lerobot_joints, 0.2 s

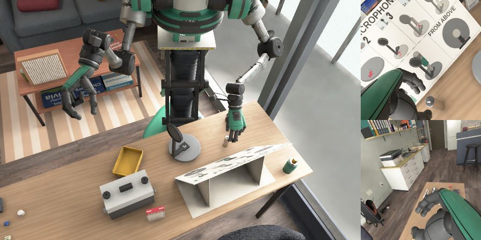R joints 47 13 6 102 -4 -90 70, 622 -348 496, 69 30 -66, 41 -91 1, 27, tips 15 26 125, 24 67 126, 7 68 126, -10 40 66, -21 39 59. L joints 15 42 -41 111 10 -68 55, 448 182 99, 0 0 -100, -99 -10 0, 40, tips 15 -19 124, 24 -74 125, 7 -75 125, -10 -40 66, -21 -39 60. Torso joints 363. Base. Camera 1107 -125 1109, -59 7 -80, 5 100 4
{"right_j1.pos": 46.8, "right_j2.pos": 13.2, "right_j3.pos": 6.0, "right_j4.pos": 102.0, "right_j5.pos": -3.9, "right_j6.pos": -90.4, "right_j7.pos": 70.1, "right_grip.pos": 28, "right_thumb_x.pos": 14.7, "right_thumb_y.pos": 25.6, "right_thumb_z.pos": 124.5, "right_index_x.pos": 23.5, "right_index_y.pos": 67.4, "right_index_z.pos": 125.7, "right_middle_x.pos": 6.7, "right_middle_y.pos": 68.0, "right_middle_z.pos": 125.7, "right_ring_x.pos": -9.7, "right_ring_y.pos": 40.1, "right_ring_z.pos": 65.8, "right_little_x.pos": -21.4, "right_little_y.pos": 39.3, "right_little_z.pos": 59.4, "left_j1.pos": 14.9, "left_j2.pos": 41.7, "left_j3.pos": -40.8, "left_j4.pos": 110.9, "left_j5.pos": 10.3, "left_j6.pos": -68.4, "left_j7.pos": 55.0, "left_grip.pos": 42, "left_thumb_x.pos": 15.2, "left_thumb_y.pos": -19.2, "left_thumb_z.pos": 124.3, "left_index_x.pos": 23.7, "left_index_y.pos": -74.0, "left_index_z.pos": 125.5, "left_middle_x.pos": 6.5, "left_middle_y.pos": -74.6, "left_middle_z.pos": 125.2, "left_ring_x.pos": -9.8, "left_ring_y.pos": -39.8, "left_ring_z.pos": 65.8, "left_little_x.pos": -21.0, "left_little_y.pos": -38.9, "left_little_z.pos": 59.5, "t1.pos": 363.3, "forward.pos": 0.0, "left.pos": 0.0, "turn_left.pos": 0.0}

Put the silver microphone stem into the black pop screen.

{"right_j1.pos": 46.8, "right_j2.pos": 13.2, "right_j3.pos": 6.0, "right_j4.pos": 102.0, "right_j5.pos": -3.9, "right_j6.pos": -90.4, "right_j7.pos": 70.1, "right_grip.pos": 29, "right_thumb_x.pos": 14.6, "right_thumb_y.pos": 25.7, "right_thumb_z.pos": 124.5, "right_index_x.pos": 23.5, "right_index_y.pos": 67.4, "right_index_z.pos": 125.8, "right_middle_x.pos": 6.7, "right_middle_y.pos": 68.7, "right_middle_z.pos": 125.5, "right_ring_x.pos": -9.8, "right_ring_y.pos": 40.0, "right_ring_z.pos": 65.6, "right_little_x.pos": -21.2, "right_little_y.pos": 39.2, "right_little_z.pos": 59.2, "left_j1.pos": 13.9, "left_j2.pos": 40.1, "left_j3.pos": -41.8, "left_j4.pos": 107.5, "left_j5.pos": 7.9, "left_j6.pos": -65.3, "left_j7.pos": 55.6, "left_grip.pos": 27, "left_thumb_x.pos": 15.2, "left_thumb_y.pos": -24.2, "left_thumb_z.pos": 123.3, "left_index_x.pos": 23.7, "left_index_y.pos": -71.0, "left_index_z.pos": 124.5, "left_middle_x.pos": 6.5, "left_middle_y.pos": -72.6, "left_middle_z.pos": 124.2, "left_ring_x.pos": -9.8, "left_ring_y.pos": -40.8, "left_ring_z.pos": 65.8, "left_little_x.pos": -21.0, "left_little_y.pos": -39.9, "left_little_z.pos": 59.5, "t1.pos": 363.3, "forward.pos": 0.0, "left.pos": 0.1, "turn_left.pos": 0.0}
